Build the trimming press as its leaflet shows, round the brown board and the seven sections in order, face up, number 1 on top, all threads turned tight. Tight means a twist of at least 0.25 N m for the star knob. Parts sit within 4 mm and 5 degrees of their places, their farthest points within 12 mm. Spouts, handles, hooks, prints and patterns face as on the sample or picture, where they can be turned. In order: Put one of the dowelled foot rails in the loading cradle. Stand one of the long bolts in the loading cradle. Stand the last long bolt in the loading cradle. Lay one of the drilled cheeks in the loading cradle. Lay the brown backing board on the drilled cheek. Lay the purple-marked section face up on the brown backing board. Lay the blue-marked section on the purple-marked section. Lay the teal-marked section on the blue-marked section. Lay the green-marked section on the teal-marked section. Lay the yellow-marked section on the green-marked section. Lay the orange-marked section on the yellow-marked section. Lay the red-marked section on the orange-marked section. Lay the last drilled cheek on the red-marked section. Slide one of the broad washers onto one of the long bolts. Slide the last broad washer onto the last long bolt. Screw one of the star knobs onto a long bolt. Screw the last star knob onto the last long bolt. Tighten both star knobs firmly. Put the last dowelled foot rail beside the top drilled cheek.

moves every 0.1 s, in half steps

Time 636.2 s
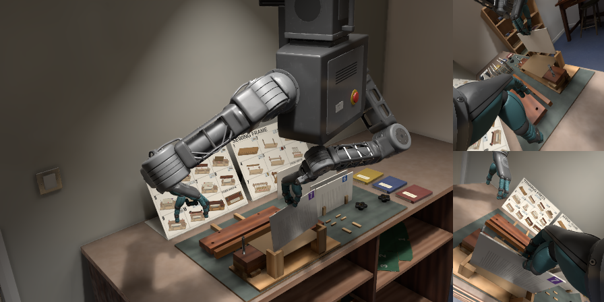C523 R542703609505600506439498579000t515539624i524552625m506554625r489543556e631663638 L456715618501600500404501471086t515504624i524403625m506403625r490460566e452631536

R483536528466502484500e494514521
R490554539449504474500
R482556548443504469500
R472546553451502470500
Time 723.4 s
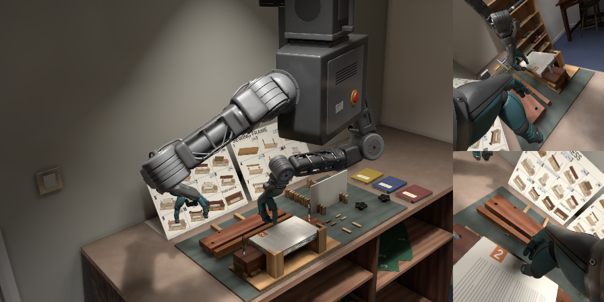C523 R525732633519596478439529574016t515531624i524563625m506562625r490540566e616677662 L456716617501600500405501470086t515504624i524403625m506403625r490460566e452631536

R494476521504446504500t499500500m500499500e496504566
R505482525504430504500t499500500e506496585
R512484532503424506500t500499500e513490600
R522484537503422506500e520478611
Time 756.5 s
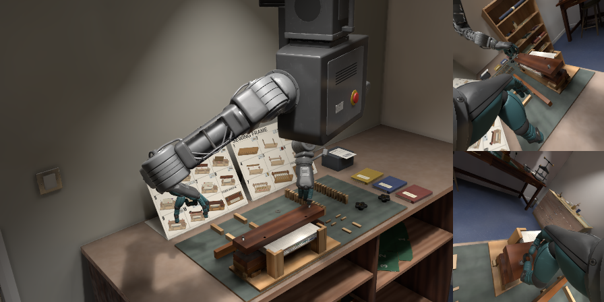C523 R562727651501600500488500401009t517530607i518564608m506545564r490542557e621642732 L456715618501600500405501470086t515504624i523403626m506402625r490460566e452631536

hold
hold
R500508500
R502514502
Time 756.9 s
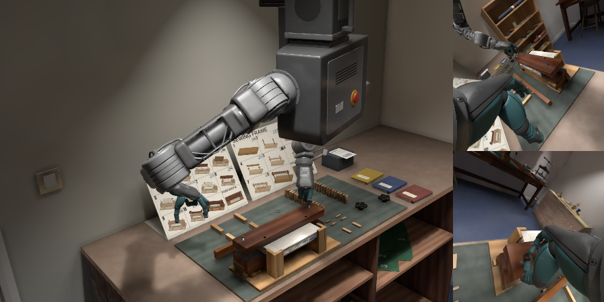C523 R562727651501600500488500401009t517530607i518564608m506545564r490542557e621642732 L456716618501600500405501470086t515504624i523403626m506402625r490460566e452631536

R502514500
R502510500
R500506500
R500506500
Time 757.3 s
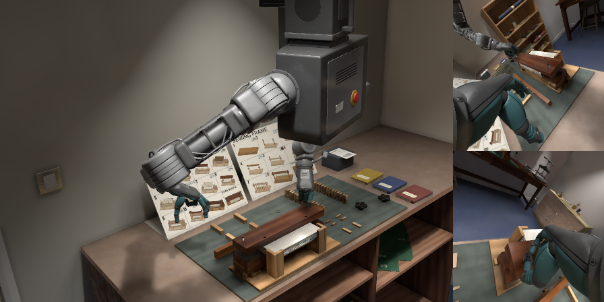C523 R562729651501600500488500401009t517530607i518564608m506545564r490542557e621643732 L456716618501600500405501470086t515504624i523403626m506402625r490460566e452631536

R500506500
R500508500
hold
hold
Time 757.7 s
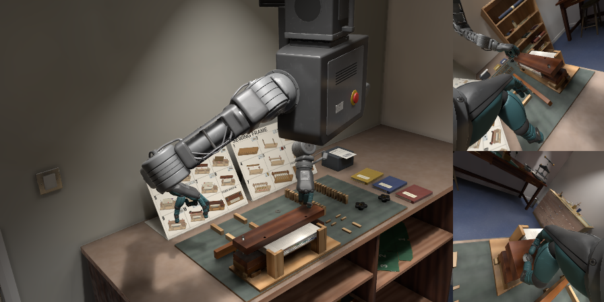C523 R562731651501600500488500401009t517530607i518564608m506545564r490542557e620644731 L456716618501600500405501470086t515504624i523403626m506402625r490460566e452631536

hold
R500508500
R500514500
R500512500
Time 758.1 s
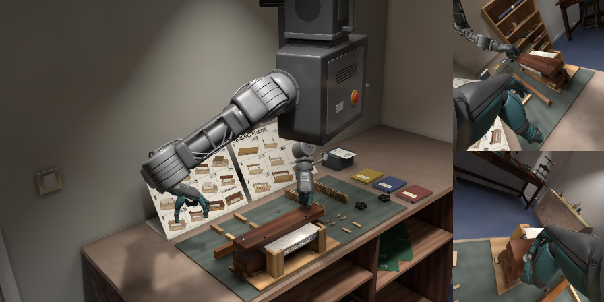C523 R562732651501600500488500401009t517530607i518564608m506545564r490542557e620644731 L456716618501600500405501470086t515504624i523403626m506402625r490460566e452631536

hold
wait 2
Rt500502499i500498499
Rt501500500i500499500
Rt500498500i500502500
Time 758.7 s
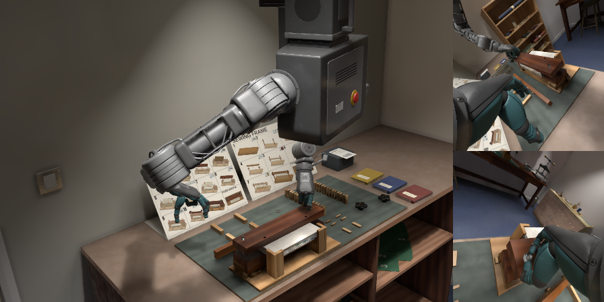C523 R562733651501600500488500401009t517530607i518564608m506545564r490542557e620644731 L456716618501600500405501470086t515504624i523403626m506402625r490460566e452631536

Rt499496500i499504500
Rt499497500m500500502r500499501
Ri500502500m500499504r500499504
Rm500499504
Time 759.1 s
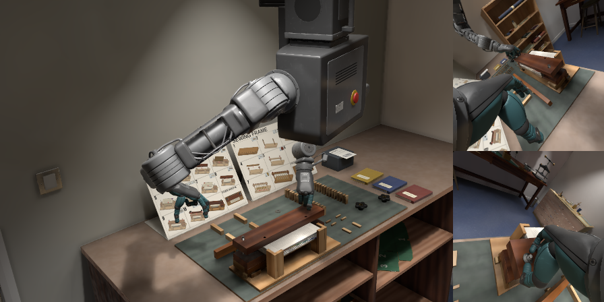C523 R562732651501600500488500401015t517526607i517567608m506545566r490541559e620644731 L456716618501600500405501470086t515504624i523403626m506402625r490460566e452631536

hold
hold
R500474500500498500500
R500450500500494500500
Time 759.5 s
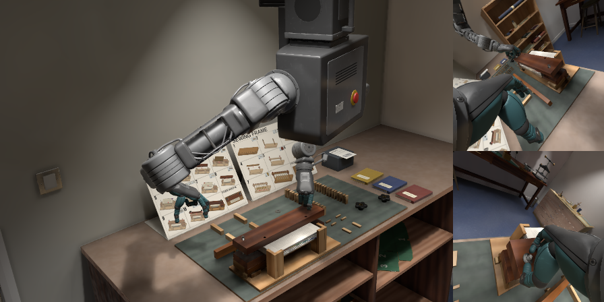C523 R562731651501600500488500401014t517526607i517567608m506544568r490541561e620644731 L456716618501600500405501470086t515504624i523403626m506402625r490460566e452631536

R499450510500484500500m500500503r500499502
R498472522500472500500m500500504r500499503
R484506549500464500500m500500504r500499504
R469538575500460500500m500500503
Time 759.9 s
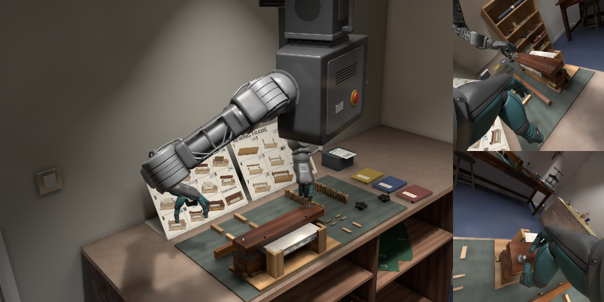C523 R562725656500600500505500400014t517526607i517567608m506544572r490540564e618641734 L456716618501600500405501470086t515504624i523403626m506402625r490460566e452631536

R453556597500462500500
R446562607500468500500
R439564612502476500500r500500501
R437564612502484500500
